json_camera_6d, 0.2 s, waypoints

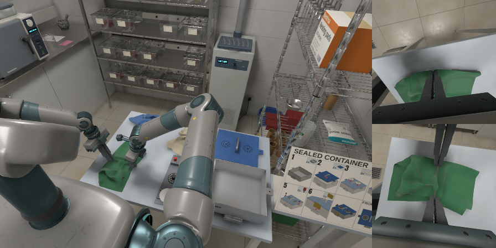R -276 211 1086, -29 63 72, 31 -65 69, 4. L -402 185 1114, 26 77 58, 31 -63 71, 4. Base. Camera 912, 2 -74 -68
{"right": {"position": [-0.276, 0.211, 1.086], "rotation": [-0.903, -0.429, 0.009, 0.314, -0.648, 0.694], "gripper": 0.004}, "left": {"position": [-0.402, 0.185, 1.114], "rotation": [-0.912, 0.003, 0.409, 0.314, -0.634, 0.706], "gripper": 0.004}, "base": [0.000, 0.000, 0.000]}

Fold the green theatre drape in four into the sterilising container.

{"right": {"position": [-0.275, 0.200, 1.076], "rotation": [-0.904, -0.426, 0.011, 0.313, -0.645, 0.697], "gripper": 0.004}, "left": {"position": [-0.402, 0.172, 1.103], "rotation": [-0.913, 0.001, 0.408, 0.316, -0.630, 0.710], "gripper": 0.004}, "base": [0.000, 0.000, 0.000]}
